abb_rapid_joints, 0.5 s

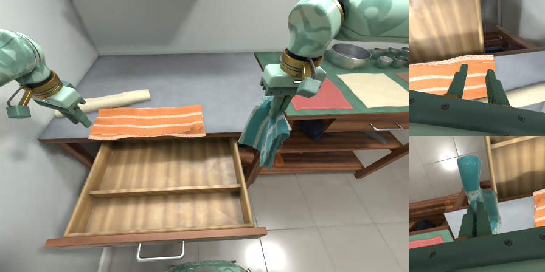R joints 127 45 -107 109 -106 102 -151, 491 -204 946, -2 0 -100, 0 100 0, 3. L joints 86 58 -64 98 120 -120 56, 550 348 884, 7 0 -100, 36 93 2, 32. Torso joints 212. Base. Head -3 52. Camera 199 -4 1238, 61 -3 -79, -5 -100 0
T_ROB_R: MoveAbsJ [127.1,44.9,-107.1,109.5,-105.9,102.3,-150.8], vmax, fine, tool0;
T_ROB_R: g_MoveTo 3.4;
T_ROB_L: MoveAbsJ [85.6,58.4,-64.4,97.5,120.1,-120.0,55.8], vmax, fine, tool0;
T_ROB_L: g_MoveTo 31.9;
Set_torso [212.2];
Set_base [0.0,0.0,0.0];
Set_head [-3.0,52.0];

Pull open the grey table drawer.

T_ROB_R: MoveAbsJ [129.6,47.5,-103.7,114.7,-107.8,105.0,-148.4], vmax, fine, tool0;
T_ROB_R: g_MoveTo 0.0;
T_ROB_L: MoveAbsJ [90.5,62.2,-66.4,103.2,121.6,-118.6,57.6], vmax, fine, tool0;
Set_torso [161.3];
Set_base [0.0,0.2,0.0];
